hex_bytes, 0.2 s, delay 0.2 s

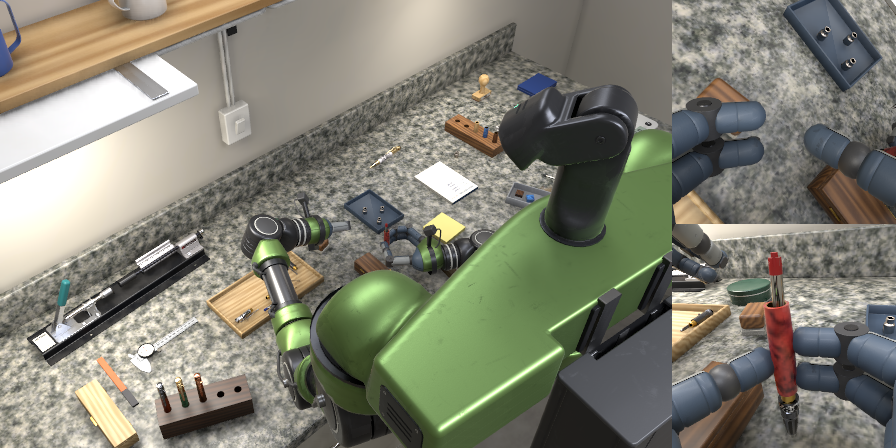R 103 1145 1128, -88 5 48, 48 0 88, 9, tips 0 -13 129, 12 12 130, -12 13 130. L -27 1115 1132, 29 66 69, 94 -32 -9, 21, tips 0 20 130, 12 -19 131, -12 -18 131. Base. Camera 1206, 0 70 72, 100 1 0

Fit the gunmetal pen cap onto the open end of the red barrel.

800800800800800800FFF80080080080080080080080080081573B7DA8F26AA732D51800800800800800800800800800800800800
